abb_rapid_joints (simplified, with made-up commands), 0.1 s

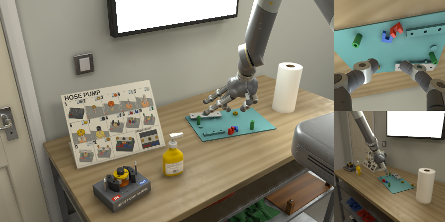R joints -17 38 -18 121 35 2 -98, 611 -33 950, 37 -15 -92, 39 92 1, 37, tips 0 -31 176, 30 125 157, 0 29 178, -30 119 162. Torso joints 877. Base. Camera -308 716 1535, 80 -38 -46, -44 -90 -1
MoveAbsJ [-17.3,37.7,-18.4,121.1,35.2,2.0,-98.1], v10, fine, tool0;
g_MoveTo 37.2;
Set_thumb [0.0,-31.5,175.6];
Set_index [30.3,124.8,156.7];
Set_middle [0.0,29.1,178.2];
Set_ring [-30.3,119.5,161.6];
Set_torso [876.5];
Set_base [0.0,0.0,0.0];

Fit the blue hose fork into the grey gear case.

MoveAbsJ [-20.2,42.6,-19.1,120.9,41.6,-4.8,-90.7], v200, fine, tool0;
g_MoveTo 37.0;
Set_thumb [0.0,-31.2,175.6];
Set_index [30.3,125.1,156.8];
Set_middle [0.0,28.9,178.2];
Set_ring [-30.3,123.1,158.0];
Set_base [-0.1,0.0,0.0];
